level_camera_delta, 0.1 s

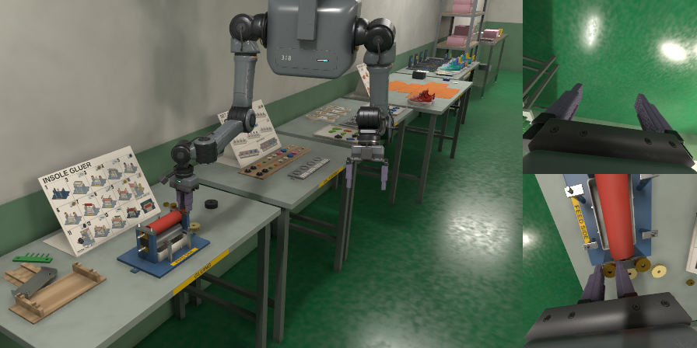R -256 755 1505, 0 100 0, -85 0 53, 23. L 337 580 1329, -2 94 -35, 95 -9 -31, 94. Base. Camera 908, 1 38 92, 100 -2 0

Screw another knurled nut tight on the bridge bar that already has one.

R500500500500519500513 L500500500 B500500500
